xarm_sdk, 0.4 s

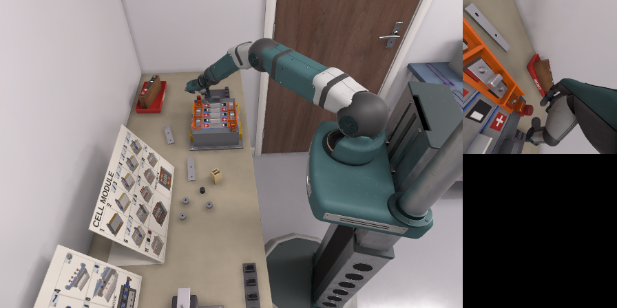R 664 -499 122, -1 -57 -82, 100 -3 0, 17, tips 17 25 107, 17 69 108, 6 44 74. Base. Camera 244 579 936, 16 -65 -74, -97 -22 -1
arm.set_servo_cartesian([664.4, -498.6, 122.3, 179.8, 34.6, 88.4])
arm.set_gripper_position(151)
arm.move_thumb(16.9, 24.6, 106.5)
arm.move_index(16.9, 69.4, 107.9)
arm.move_middle(6.4, 43.8, 73.8)
base.move(0.0, 0.0, 0.0)

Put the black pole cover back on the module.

arm.set_servo_cartesian([664.2, -498.6, 131.8, 180.0, 34.5, 88.4])
arm.set_gripper_position(153)
arm.move_thumb(16.8, 24.6, 106.5)
arm.move_index(16.8, 70.4, 107.5)
arm.move_middle(5.7, 43.9, 73.4)
base.move(0.1, 0.0, 0.0)
